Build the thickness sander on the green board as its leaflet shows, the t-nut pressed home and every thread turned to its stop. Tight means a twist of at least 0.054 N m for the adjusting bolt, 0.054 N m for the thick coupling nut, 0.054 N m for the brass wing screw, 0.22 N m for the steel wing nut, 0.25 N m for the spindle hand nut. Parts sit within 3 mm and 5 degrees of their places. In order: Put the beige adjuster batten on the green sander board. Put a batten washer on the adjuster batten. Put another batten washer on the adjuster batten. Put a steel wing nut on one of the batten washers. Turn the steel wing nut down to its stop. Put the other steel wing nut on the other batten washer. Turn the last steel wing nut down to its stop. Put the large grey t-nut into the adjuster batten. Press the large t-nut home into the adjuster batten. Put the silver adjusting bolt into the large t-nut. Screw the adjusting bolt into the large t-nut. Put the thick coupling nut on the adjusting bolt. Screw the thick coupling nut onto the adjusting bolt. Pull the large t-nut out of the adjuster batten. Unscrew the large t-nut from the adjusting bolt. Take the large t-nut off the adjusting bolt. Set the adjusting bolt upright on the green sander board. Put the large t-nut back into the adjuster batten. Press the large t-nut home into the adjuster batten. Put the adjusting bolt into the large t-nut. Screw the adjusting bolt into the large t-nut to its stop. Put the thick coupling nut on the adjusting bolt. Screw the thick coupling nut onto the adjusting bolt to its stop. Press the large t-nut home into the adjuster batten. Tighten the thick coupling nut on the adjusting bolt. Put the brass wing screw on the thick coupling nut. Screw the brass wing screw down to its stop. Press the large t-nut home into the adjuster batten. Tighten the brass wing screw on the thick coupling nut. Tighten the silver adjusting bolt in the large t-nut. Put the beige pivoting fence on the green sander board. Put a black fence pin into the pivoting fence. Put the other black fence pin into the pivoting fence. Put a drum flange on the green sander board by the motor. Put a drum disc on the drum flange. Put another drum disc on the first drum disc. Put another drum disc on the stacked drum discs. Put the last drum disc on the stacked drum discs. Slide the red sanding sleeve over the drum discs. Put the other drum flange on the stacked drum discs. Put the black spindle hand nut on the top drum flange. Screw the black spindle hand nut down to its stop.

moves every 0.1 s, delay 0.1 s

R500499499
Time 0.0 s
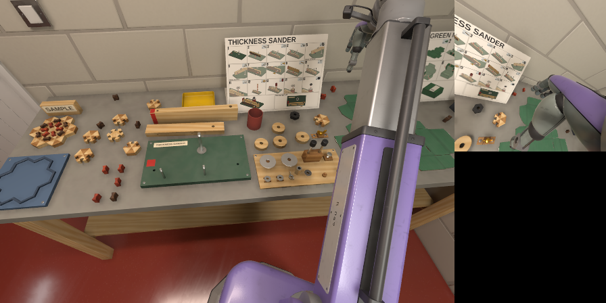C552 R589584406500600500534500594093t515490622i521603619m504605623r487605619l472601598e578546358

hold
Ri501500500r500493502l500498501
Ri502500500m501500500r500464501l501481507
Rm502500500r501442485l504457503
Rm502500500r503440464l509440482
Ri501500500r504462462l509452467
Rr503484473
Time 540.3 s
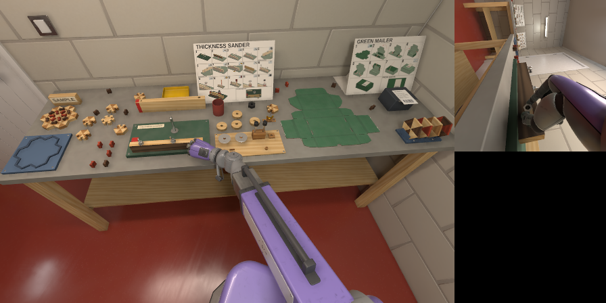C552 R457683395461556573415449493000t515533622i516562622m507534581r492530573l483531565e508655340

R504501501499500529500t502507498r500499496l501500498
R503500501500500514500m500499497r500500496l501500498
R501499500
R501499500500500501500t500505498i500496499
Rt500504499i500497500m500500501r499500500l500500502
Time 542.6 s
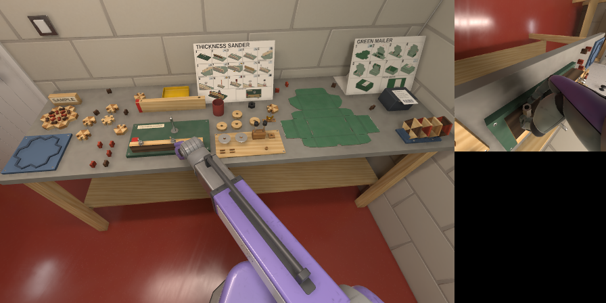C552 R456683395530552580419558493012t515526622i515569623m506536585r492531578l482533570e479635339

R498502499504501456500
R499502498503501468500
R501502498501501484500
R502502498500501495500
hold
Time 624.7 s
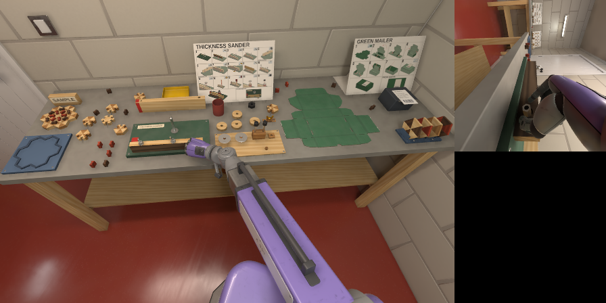C552 R456682396477561575404473492015t515523621i515573623m507535583r491530575l482531567e504649340

R501488492r500501502l500501502
R501482490m500501502r500500502
R499474496498499498500l501500503
R496468508495499497500
R491469525491498494500
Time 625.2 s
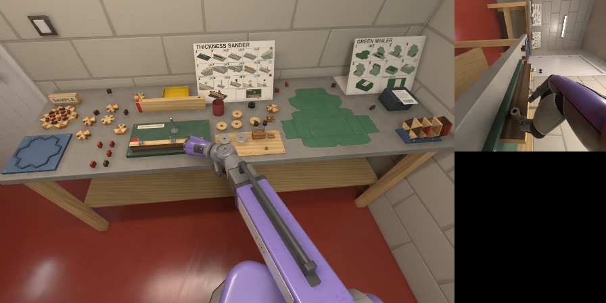C552 R456674393477563574404474492016t515523621i515573623m506536586r491531578l482532570e504643337

R487474541486498492500
R484483553483498490500
R483491558482498489500
R482500559482498489500r500500499
R483508558483498489500
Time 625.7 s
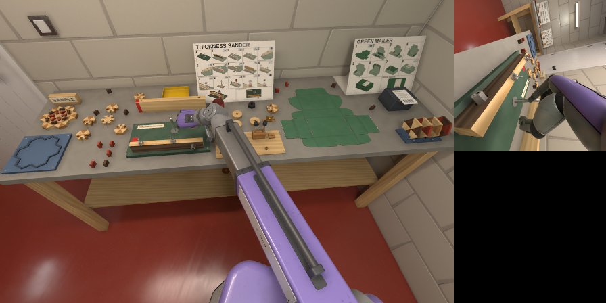C552 R449666416486583554401488493016t515523621i515573623m506536587r491531579l482532571e494625366

R484516552485498490500
R488523540488499492500
R492521525492499495500
R497510510
hold
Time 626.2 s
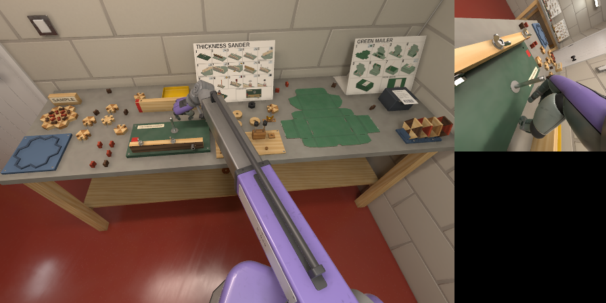C552 R443676436497594534400500492016t515523621i515573623m506536587r491531579l482532571e481625400

R501498498
hold
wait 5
R501497499
hold
hold
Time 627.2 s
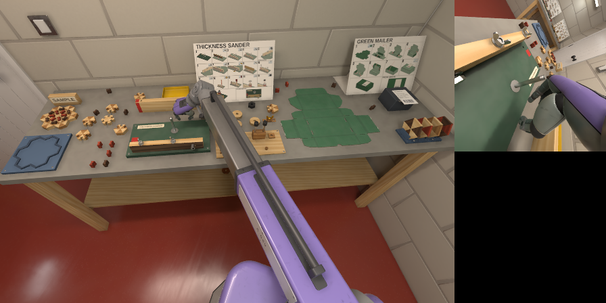C552 R443676436497594535400500492016t515523621i515573623m506536587r491531579l482532571e481626401

R500499499
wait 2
R505484489508502507500t500502501i500497500
R509470477515503514500t500503500i501496500l500501500
R515463461519504518500t499500500i500499500
R517466453520504518500t500501500i500498500
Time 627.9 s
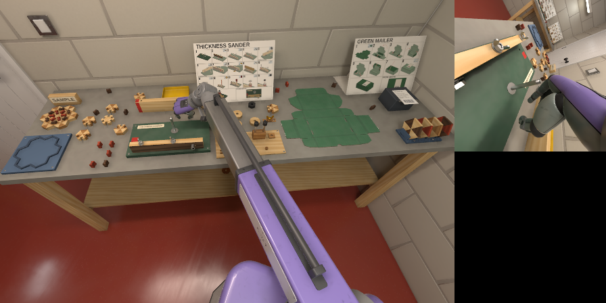C552 R444670432490589544401492493014t516525622i515570623m506537587r491531579l482532570e486624392

R519475445519504517500i499500500
R520487441518504516500t500501500
R520503439516503515500
R519517443513503512500
R516534454508502507500
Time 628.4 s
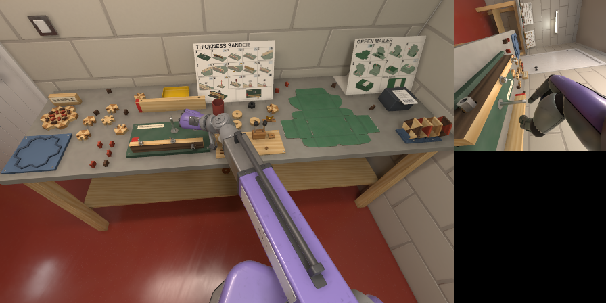C552 R452660407471566570406466493013t515525622i515570623m506537587r491531578l482533570e502631353

R513544467
R507544484
R504535496
R501521501
R501507500
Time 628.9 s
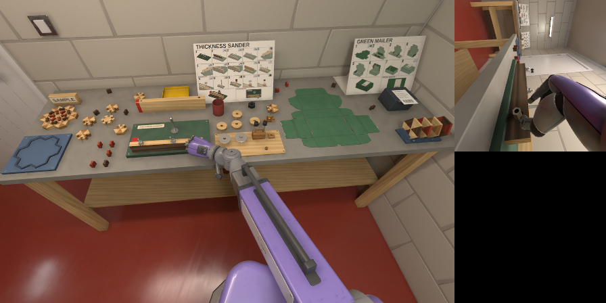C552 R457679393469559575408461492013t515525622i515570623m506537587r491531578l482533570e507650338

hold
hold
hold
R500502502500500499500
R500504505
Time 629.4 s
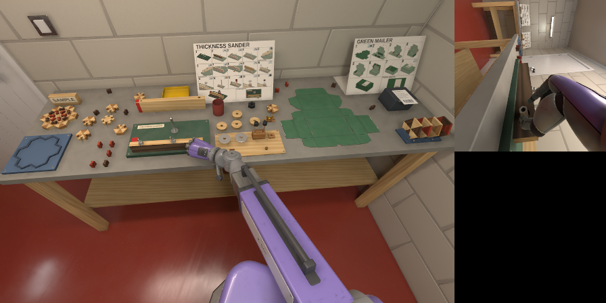C552 R457681394469559574408461493013t515525622i515570623m506537587r491531578l482533570e507651338

R500504506500500499500
R501501504
hold
hold
hold
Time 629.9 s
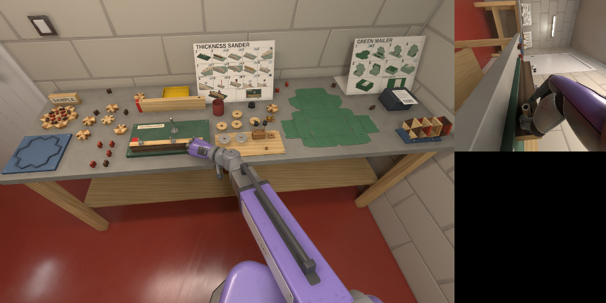C552 R457682396470560574408462493012t515525622i515570623m506537587r491531578l482533570e507652340

R500499500t500503500i501494499
Rt500504500i501492499
Rt500504500i501495499
Rt499504500i500500501
Rt499504500
Rt499504500
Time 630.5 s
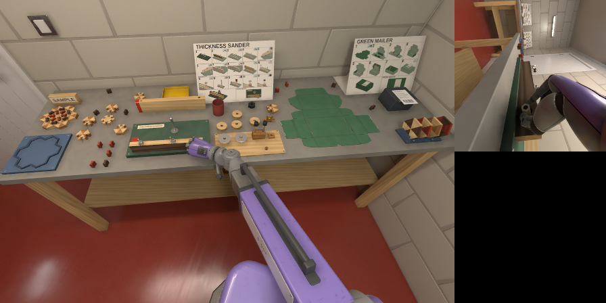C552 R457682396470560574408462493005t516529622i516564622m506537587r491531578l482533570e507652341

Ri500498500
R501499499t499503499i500497499r500500499
R501499498500500498500t500508497i501492498m500499498r500499497l501499498
R500499497501500494500t501513495i502487497m500498496r500499496l501499496
R498499496501499482500t501507498i501493499m500498496r500499496l502499496
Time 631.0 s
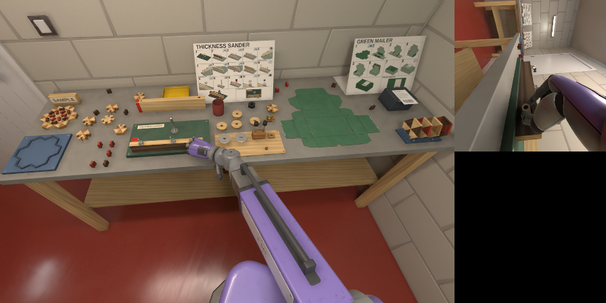C552 R457682396470560574407463493001t515534621i516563622m506536586r491531578l482532570e507652340

R497498496502499471500t501508497i501491498m500498496r500499496l502499496
R496497498503500464500t503510497i502490498m500498496r500499496l501500496
R496497498504500462500t503511496i502488497m500499496r500499496l501499496
R496498498504500460500t503513496i502487497m501499496r500499496l501499496
R496500498504501457500t502511496i501489497m501499496r500499496l501500496
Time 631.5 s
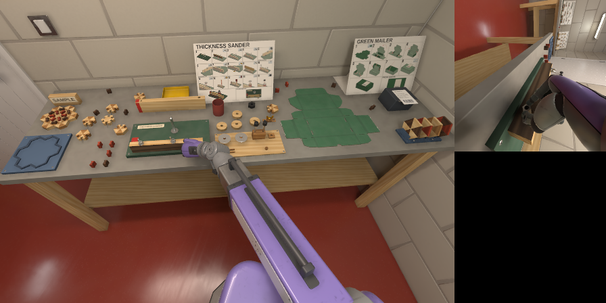C552 R456682395499564577401510491000t515534621i516562622m506533580r492529572l483531563e495640339

R496500499504501455500t502509497i501491498m500499496r500499496
R497500499505501453500t502507498i501495499m500499496r500499496l500500498
R497501499505501455500t501505499i500497500m500500496r500500496l500500499
R498501499504501459500t501504499i500499500m500501499r500501498l500500502
R499500499503501469500t501503499i500499500m500501502r500501500l500501504
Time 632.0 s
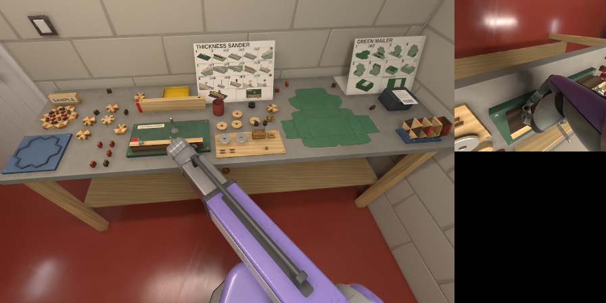C552 R456683395541542581435576494000t515533622i516561622m507532574r492528567l484530558e466635339

R499499499502501482500t501502499i500499500m500501505r500501502l500501505
Rt501504499i500497500m500501505r500501502l500500505
R501499499t502508498i501493499m500500502r500501500l500500503
Rt502512496i502489497m500500497r500500497l501500499
Rt502511496m500499496r500499496l501500497
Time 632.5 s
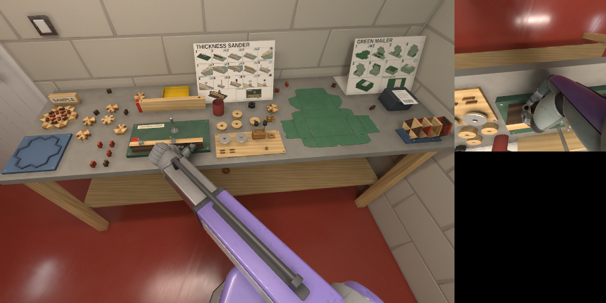C552 R456682395552526581460591497000t516534622i516562622m507534578r492530570l483531562e455638339

Rm500499496r500499496l501500497
Rt502513495i502486496m500499496r500500496l501500497
Rt502514495i502485496m500500496r499500496
Rl500500499
R501500499
hold
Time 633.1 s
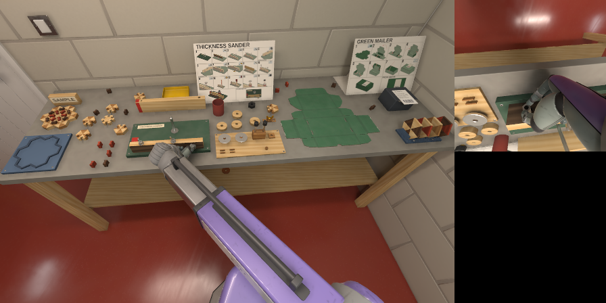C552 R456682395552526581460591497000t516535621i516562622m507533571r492529565l483531557e455638339

hold
hold
R501499501t501509497i501491498r500500499
Rt500501500i500498500r500500499
Rt500499500i500501500r499500500l501500500
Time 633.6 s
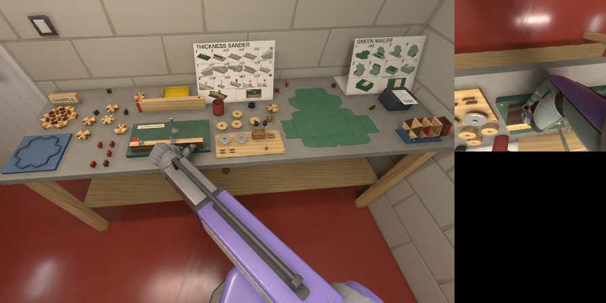C552 R456683395552526581460591497000t516535622i516562622m507533570r492529564l482531557e455639339

R501499501500500504500r499500500l499500500
R502498501498500520500t500499500i500501500r500501500l500500501
R504496500496500538500t500499500i500501500r501500500l501500500
R506495500495500550500t500496500i500504500l501500500
R506495500495499552500t500491499i500507500m500501504r500500503l500500506
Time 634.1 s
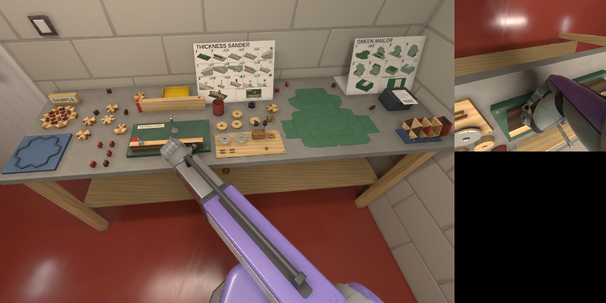C552 R456683395540544580432573494001t516532622i516564623m507533570r492529565l482531557e464635339

R506495501496499548500t500492500i500507500m500501510l500500505
R507496501497500543500i499505500m500501506r499502509l500501509
R507499501497500541500t499499500i499501500m499502509r499501507l500501505
R507499501497500540500m499502507r499501507l500501505
R506500502497500539500m499502507r500501503
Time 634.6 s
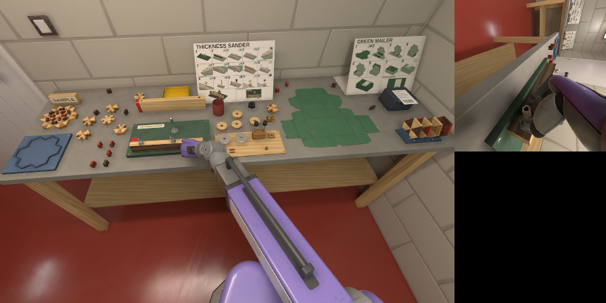C552 R456682395496565576400503491014t515524622i515571623m507534581r491530574l482531566e494639339

R505501501496500542500m500501503r500501503l501501502
R506501501496500545500m500501502l500501504
R506500502497500546500l500501503
R506501502498501542500
R504502501499501532500m500500501
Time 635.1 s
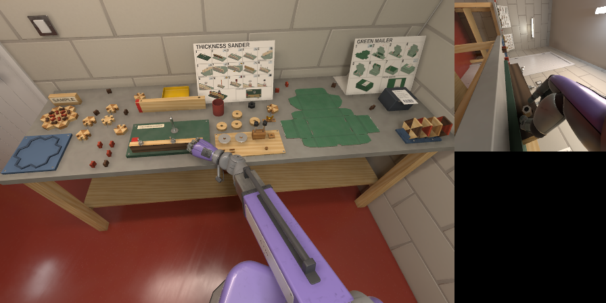C552 R457682395452550572424436494014t515524621i515571623m506536586r491531578l482532570e510660341

R503501501
R501500501500500505500t502498501
hold
R500500500t501497501
Rt501499501i500502500
R500500500500500501500t501503501i500499501
Ri500495500
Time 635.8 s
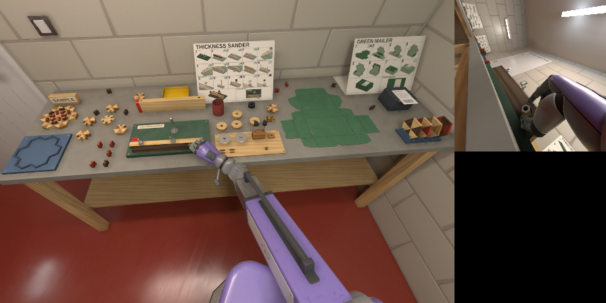C552 R457682396443540572438421495012t514526621i515571623m506536587r491531578l482532570e512671342

Rt500504500i500491499
Rt500504500i501494500
Rt499504500i500498500
Rt499504500
Ri500498500
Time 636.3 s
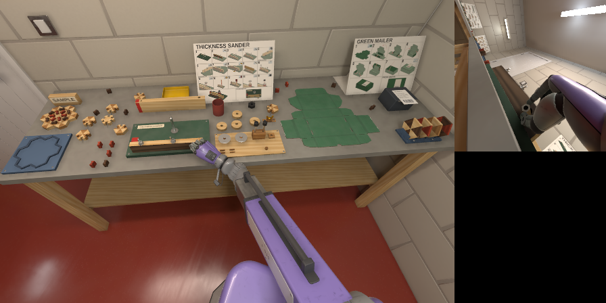C552 R457683396443540572439421495004t516531622i516564623m506536587r491531578l482532570e512671342

Rt499504499i500497500m500500499
R501499498501500498500t500509497i501491498m500499497r500499497l501500498
R500499497501500493500t500511496i501489498m500498496r500499496l502499496
R498497497502499479500t500506498i501494499m500498496r500499496
R497496497503499464500t501507498i501494499m500498496r500499496l501499496
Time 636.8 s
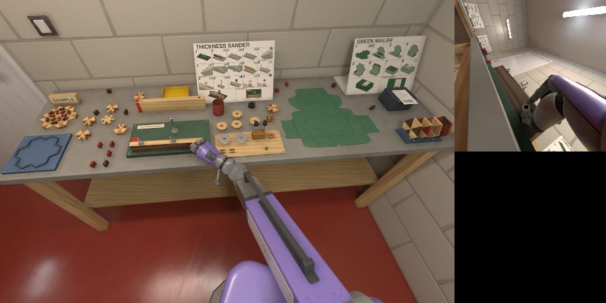C552 R457683395445541572436423495000t515534622i516562622m506535584r491531576l482532568e512670342

R497496497504500457500t502508498i501493499m500498496r500499496l501499496
R497497497504500457500m500499496r500499496
R497497498504500458500t503507498i501494499m501499496r500499496l501500496
R497497498504500460500t503506498i500496499m501499496r500499496
R497497498504500461500t503504499i500497500m500500497l500500499
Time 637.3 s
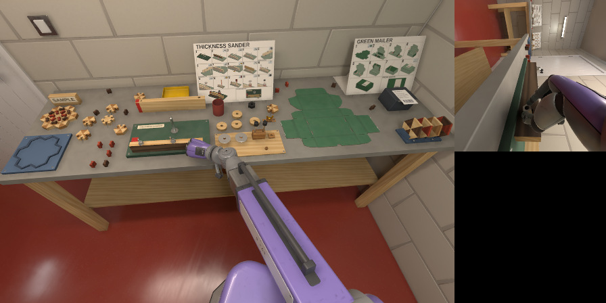C552 R456683395480563575402480491000t514534622i516562622m507533578r492529571l483531562e503647340

R496498498504501459500t502503499i500498500m500501500r500501498l500500502
R496499499504501458500m500501502r500501501l500500504
R496500499504501455500m500501503l500501504
R497501499504501452500t501505498i501496499
R497501499505501451500t501507498i501494499m499500500r500500498l501500501
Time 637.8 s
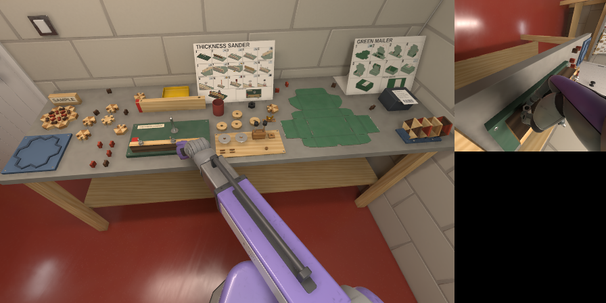C552 R456683395524556579413549491000t516533622i516563622m507533578r492530570l483531563e480635339

R497500499505501456500t501509497i501492498m500500498r500500497l501500499
R498500499504501467500t501513496i502487497m500499496r500499496l501500497
R499500499502501483500t501513495i502485496m500499496r500499496l501500497
Rm500499496r500499496l501500497
R501499499500501499500t502511496i502488497m500499496r500500496l501500497
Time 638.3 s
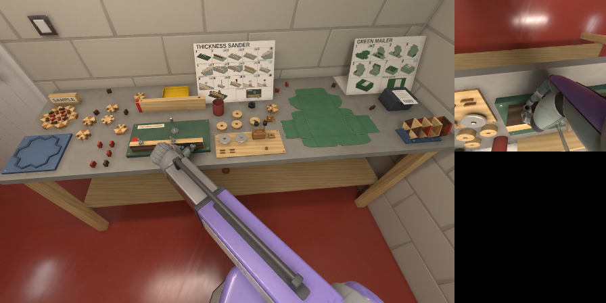C552 R456683395551527582458591496000t516535622i516562622m507533575r492529568l483531560e456639338

Rt501505499i501496499m500500497
Rt501504499i500497499m500500501r499501499l501500502
Ri500495499m500501504r499501502l500500504
Rt501506498i501493499
Rt501505498i501494499m500500501l500500502
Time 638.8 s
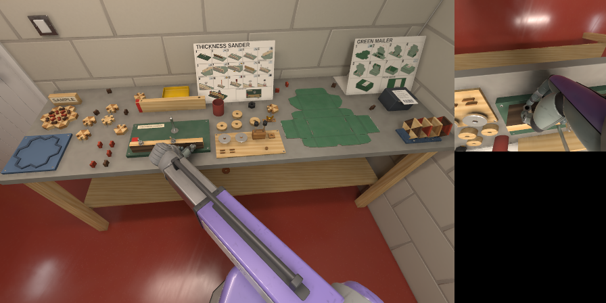C552 R456683395552526581459591497000t516534622i516563622m507533573r492529566l483531559e455639339

R500499501t500502500i500498500m500500499r500500499l501500499
R500499502t500499500i500501500m500499498r500500498l501500498
Ri500502500
R501499500500500502500i500502500m500500499
R503497500498500518500t500499500i500502500
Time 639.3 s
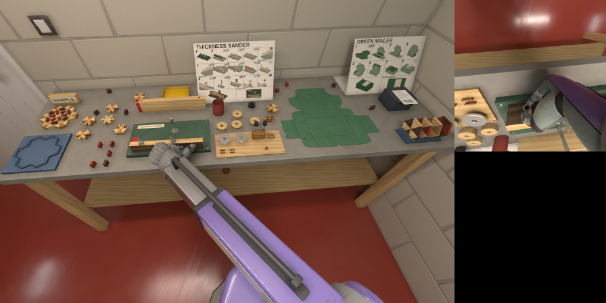C552 R456683395552526581459591497000t516533622i516564622m507532574r492530567l483531559e455639339

R504496500496500537500t500497500i500503500
R506495500495499549500t500493500i500506500m500501503r500500502l500500502
R506495501496499552500t499492500i499507500r500500505l500500506
R507495501496500549500m500500507r500500506l500500505
R507496501496500544500m500501507r500500506l500501508
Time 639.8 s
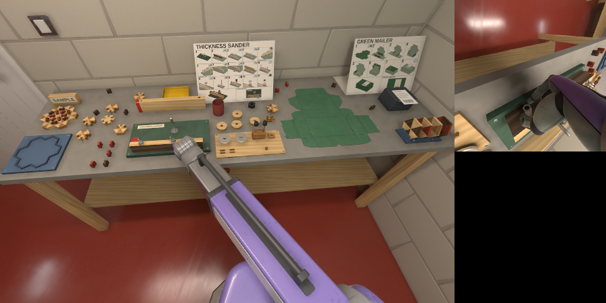C552 R456683395527555579416553492009t516527622i516570623m507533575r492530569l482530561e478634339

R507498501497500541500i500500501m500501504r499500505
R506499502497500540500i500499500m500501503r499501503l500502505
R506500502497500540500m500501503r499501502l500501502
R506501501497500542500r500501502l500501502
R506501501497500545500m499501503r500501501l500501502
